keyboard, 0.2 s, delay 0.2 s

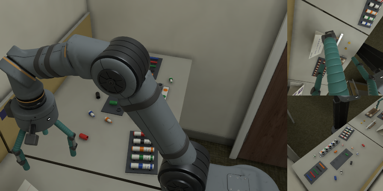R -249 642 474, 0 100 0, 61 0 79, 128. Base. Camera 1705, 2 66 75, 100 -3 0

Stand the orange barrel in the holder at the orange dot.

> f17
